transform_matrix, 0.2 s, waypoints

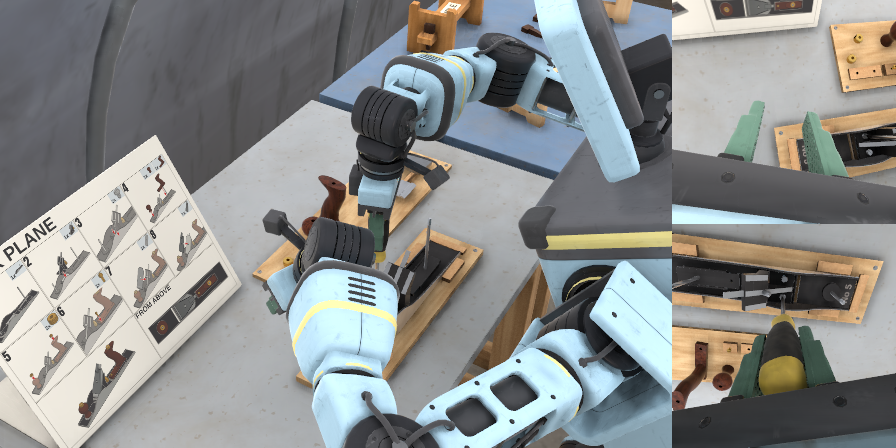R 426 118 198, 0 2 -100, -34 94 1, 29. L 474 290 180, 53 -20 -82, -34 -94 1, 38. Base. Camera -51 990 1025, 42 -65 -63, -84 -54 0
right matrix: -0.941 -0.337 0.002 0.426 -0.337 0.941 0.015 0.118 -0.007 0.014 -1.000 0.198; gripper: 0.029
left matrix: 0.773 -0.344 0.532 0.474 -0.280 -0.939 -0.200 0.290 0.569 0.006 -0.822 0.180; gripper: 0.038
base: 0.000 0.000 0.000

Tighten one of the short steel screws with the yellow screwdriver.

right matrix: -0.889 -0.457 0.000 0.426 -0.457 0.889 0.015 0.118 -0.007 0.014 -1.000 0.196; gripper: 0.000
left matrix: 0.773 -0.345 0.532 0.474 -0.280 -0.939 -0.201 0.290 0.569 0.006 -0.822 0.180
